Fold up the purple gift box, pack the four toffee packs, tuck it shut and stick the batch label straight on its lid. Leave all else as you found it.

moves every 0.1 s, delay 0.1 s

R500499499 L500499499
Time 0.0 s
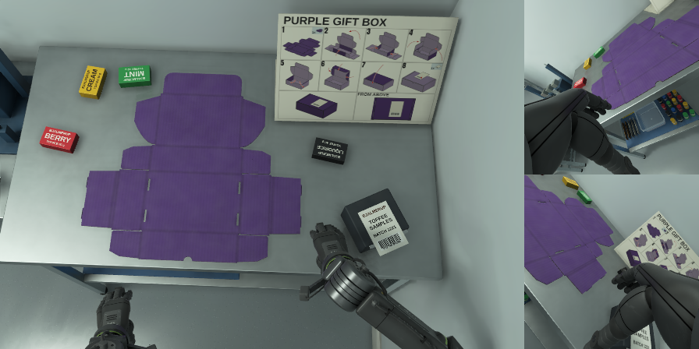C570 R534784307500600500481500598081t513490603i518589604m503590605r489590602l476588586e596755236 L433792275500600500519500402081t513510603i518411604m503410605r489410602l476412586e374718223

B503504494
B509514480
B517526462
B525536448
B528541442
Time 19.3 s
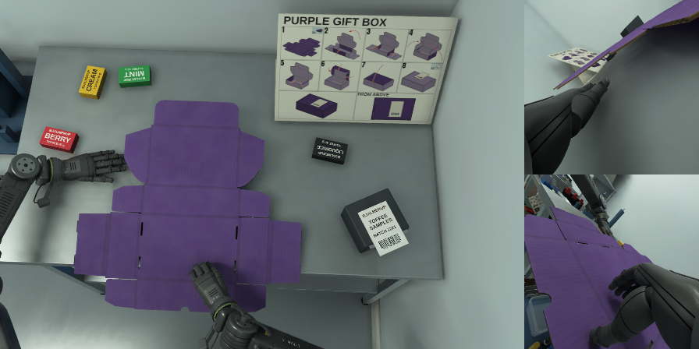C570 R468826297482594529448466578059t512504605i518576605m503575606r490577602l476578591e557798234 L399838368536593509410537476025t546413563i522380581m504371585r485378582l467399574e351788291

L531499502
L526499501t501500500l499498498
L517499500
Rt500498500
Ll500498498
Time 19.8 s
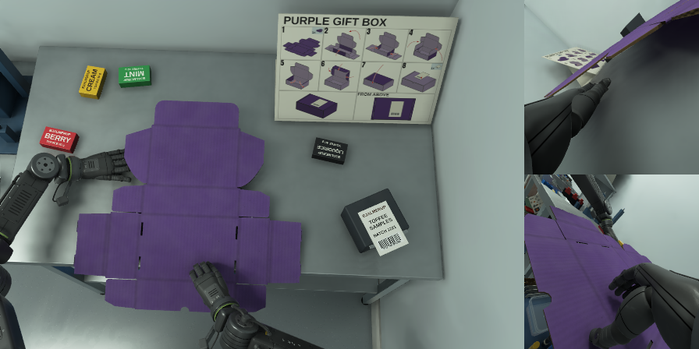C570 R468826297482594529448466578059t513504604i518576605m503575606r490577602l476578591e557798234 L409838369536593509410537476025t548413563i522380581m504371585r485378582l466397572e354789292

Rt500497501 Lt499499500
hold
Lt501500500
R500493500500500500500 Lt501500500
R500480501499501500500
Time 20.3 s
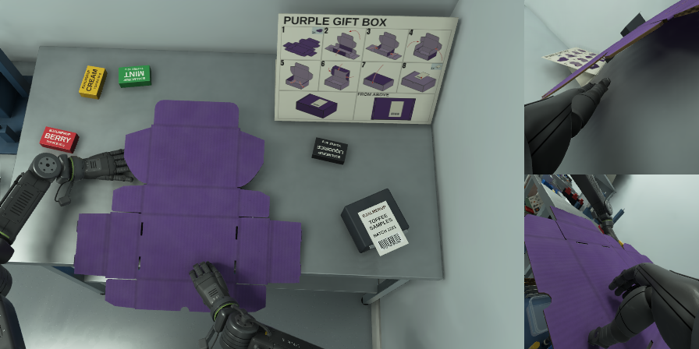C570 R468826297482594529448466579061t513502605i518576605m503575606r490577602l476578591e557797234 L410838369536593510410537476025t548413562i522380581m504371585r485378582l467396571e354789293

R498474507497503498500
R495478516492507496500t500500499 Lt499499500i500501501
R492486525488510494500t500502500
R491494530485512493500
R490498532484513492500e468483546 Lt499500500i500500501
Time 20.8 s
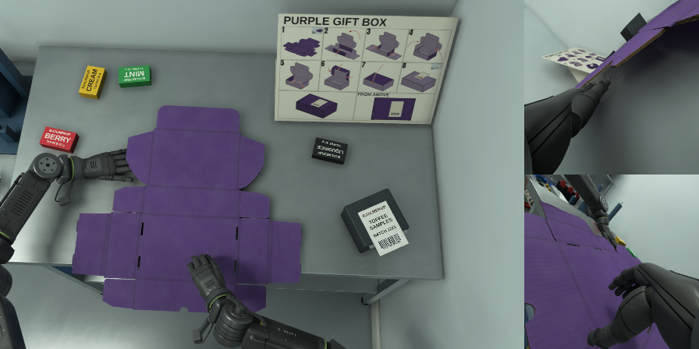C570 R467820302487597522453475585061t513502605i518576605m503575606r490577602l476578591e551793246 L410838369536593510410537476024t547413562i522381582m504371585r485378582l467396571e354789293

R491501533484514492500e467476545
R491507529485513493500e470474539 L500498499i500499499
R493516523489510494500e476478529
R496522516493507496500e483487518
R499522508
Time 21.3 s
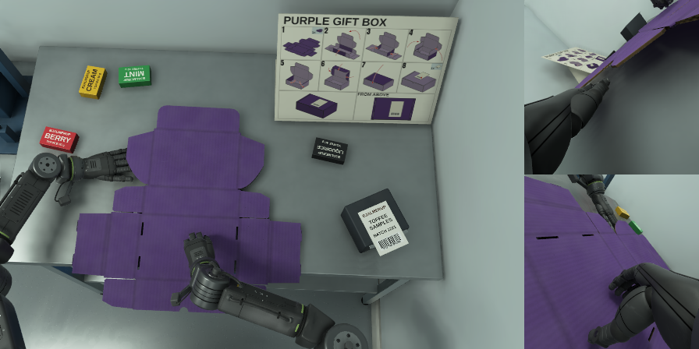C570 R463823313499600503467497594060t513503605i518576605m503575606r490577602l476578591e541785259 L409838370536593510410537476025t547413562i522380582m504371586r485378582l467396571e354789293

R501518503498502499500m500501500
Rm500503500 Li501500500
hold
Rt500501500m500504501
Li501499499
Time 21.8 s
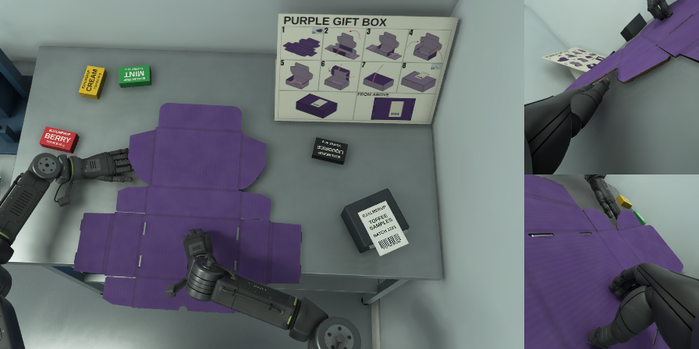C570 R463825315500600500469500595060t513502605i518576605m503573604r490577602l476578591e539784260 L409838369536593510410537476024t547413562i522381583m504371586r485378582l467396571e355789293

Rm500505501
Rm500506501 Li501498498
L501492499
Rt500502500m500507501 L502480497
L502467493i500498498
Rm500508501 L502460490e480478492
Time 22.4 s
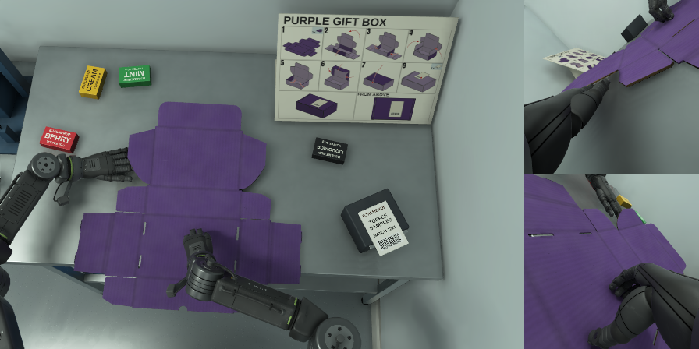C570 R463825315500600501469499595060t513502604i518576605m503573604r490577602l476578591e539784260 L410833368536593510410537476025t547413562i523380583m504371586r485378582l467396571e353787292

Rt499503500 L501458486
Rm500509502 L501459481
L501460477
Rt499503501m500510502 L501462474499500500500
Ri500499501 L501465471499500501500i502496495
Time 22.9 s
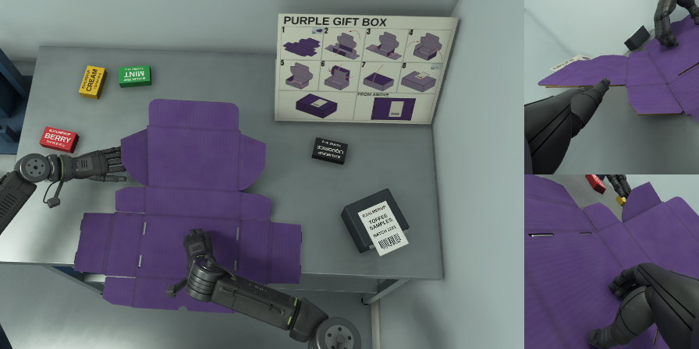C570 R463825315500600501469499595060t513502604i518576605m503573605r490577602l476578591e539784260 L410818361535593510410537476024t547413562i521381584m504371586r485378582l467396571e343779287

Rm500511502 L501468469499500502500
L501471466499501502500i502496495
Rt499503500i500499500m500512501 L500474463499501503500i503496495
Rt499503500 L500477461499501503500i503496495
Rm500512501 L500481460499501503500i503497495
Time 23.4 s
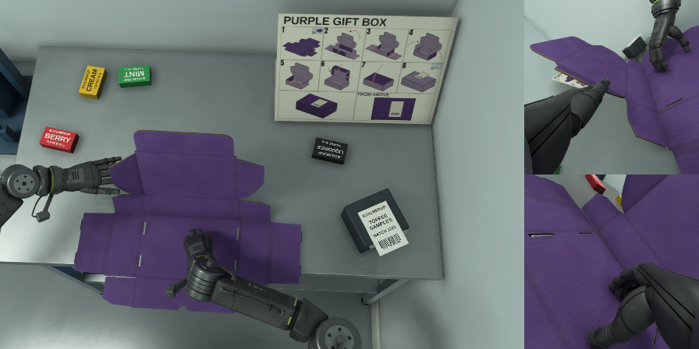C570 R463825315500600501469499595060t513503604i518576606m503574605r490577602l476578591e539784260 L409807348532594509409533475026t547413562i521378580m504371586r485378582l467396571e334773279

Rm500513501 L500484458498501504500i503498496
L499487457498501506500i503499497
Rt499504500 L498491457497501508500i503499497
Ri500499499m500514501 L498495457497501509500i504498495
Rt499504501 L498499457497501510500i503499496
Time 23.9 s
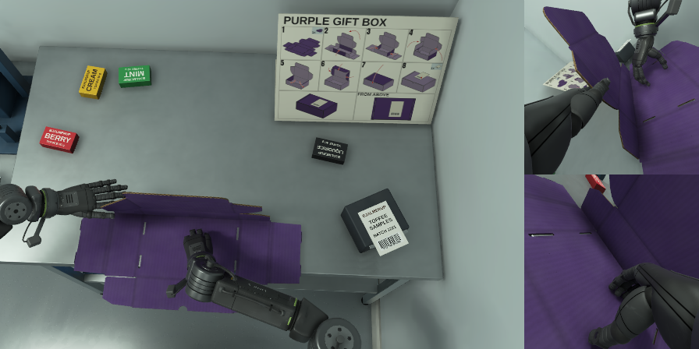C570 R463825315500600501469499595060t513503604i518576605m503574605r490577602l476578591e539784260 L408802332524597507407525474025t547413562i522379581m504371586r485378582l467396571e328769269

Rm500514501 L498503457497501510500i503498495
Rm500514501 L498505464497501509500i503498495
Ri500501501m500514501 L499504477i503499496
Rt499503500m500514501 Lt501500500
L501501496i503501500
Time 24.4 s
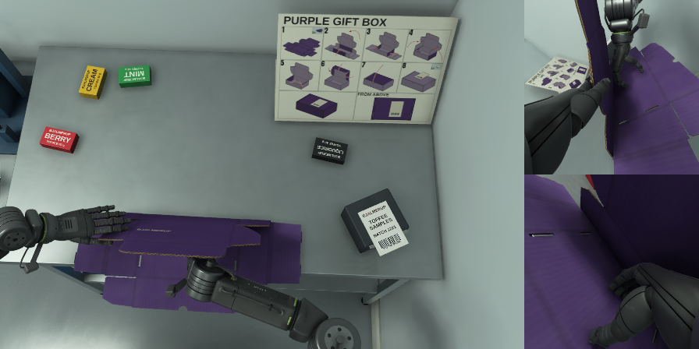C570 R463825314500600501469500595059t513504605i518576605m503575605r490577602l476578591e539784260 L407803319514599504405514474027t547413562i523377575m504371586r485378582l467396571e325767264

Lt499500500i503501501
Rm500515501 Lt498499500i503501502
Li503501503
Ri500499499 L502499509500500498500
L503496526502500494500i503502503
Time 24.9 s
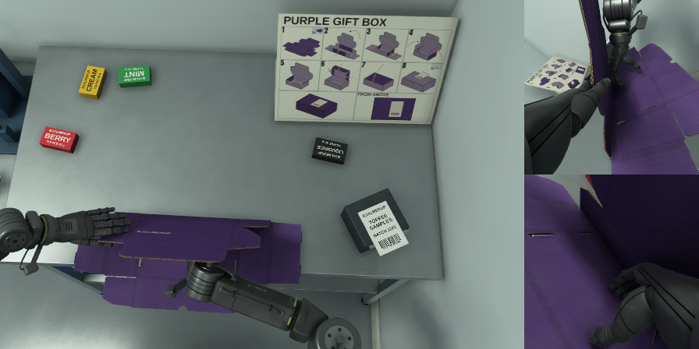C570 R463825314500600501469499595059t513504605i518576606m503575605r490577602l476578591e539784260 L407803319514599504405515474026t548413563i523377577m504371586r485378582l467396571e325767264

Rt499502500 L504497542503500491500i503502503
Ri500501500 L505500552503500488500i502502503e513505525
Rm500514500 L505505556503500488500i501502503
L504510557503500490500i500502503
L503516556503500492500i499502503
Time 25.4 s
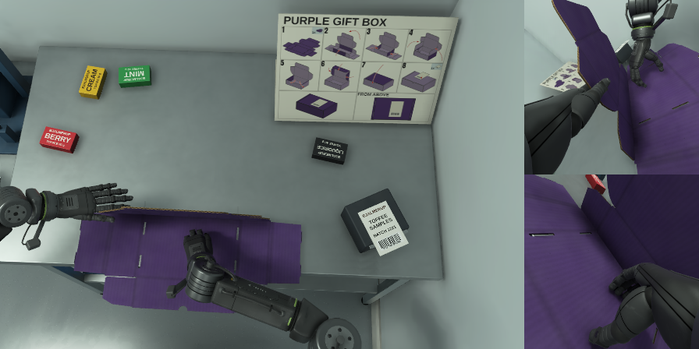C570 R463825314500600501469499595061t513503604i518576605m504578605r490577602l476578591e539784260 L409803337528596506408529475025t547413562i525379580m504371586r485378582l467396571e330770273

Rt499502500 L502522555503499494500i499503504
L495523550503499496500i499502503
Rm499510501 L482523544502499497500i499501502
R501505500t499502500e501499500 L466517533i499499500
R501494500m499509501e502486502 L450509521i499498498e499502499
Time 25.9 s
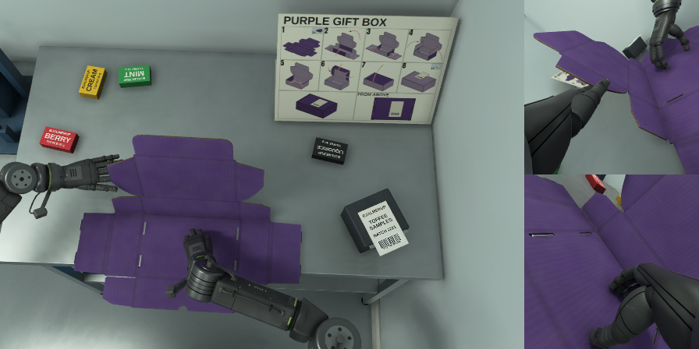C570 R463825315500600501469499595062t513503604i518576605m504579605r490577602l476578591e539784260 L405811356534594508410535476024t546412562i523381584m504371586r485378582l467396571e338775282

R501483500m499508501e502477504 L440500509i499499499e491496491
R500472499t500501501e503470504 L435493500501500501500i499500499
R500463497t501499500m500494500e502465504 L444490494
R500461496m501490499e502461503 L463491493
R501467497m501491499e500464503 L482495496500500501500i500500499
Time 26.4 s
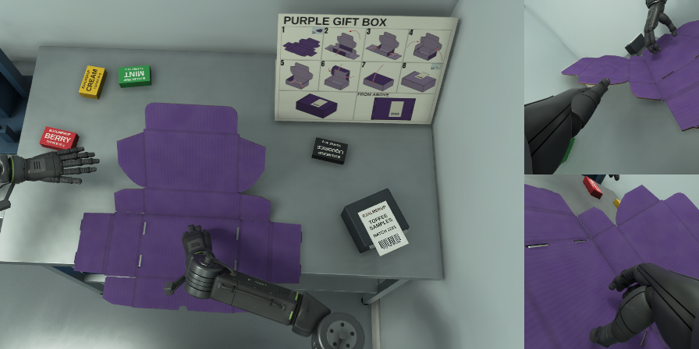C570 R463816315500600500469500595062t512504604i518576605m503581606r490577602l476578591e540773262 L383810357534593509410536476023t546412562i522382585m504371586r485378582l467396571e334773278

R501479499t500499500
Rm500498500 Li500499499
Li501496495
hold
hold
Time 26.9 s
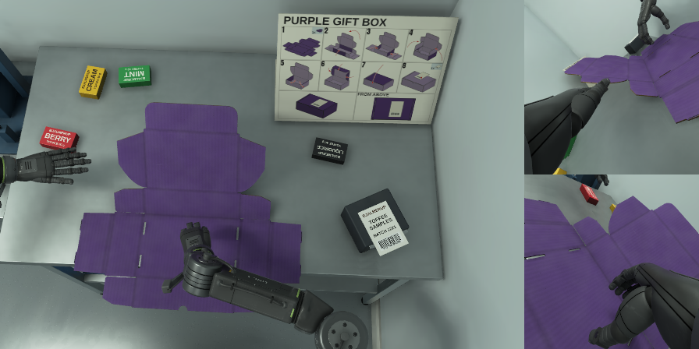C570 R463811315500600500469500595060t512503604i518576605m503576605r490577602l476578591e540766262 L382809357534594509409535476024t546412562i522382584m504371586r485378582l467396571e333773277

hold
B497498504
B487491517
B475481534
L501496493 B464473549
B458469557
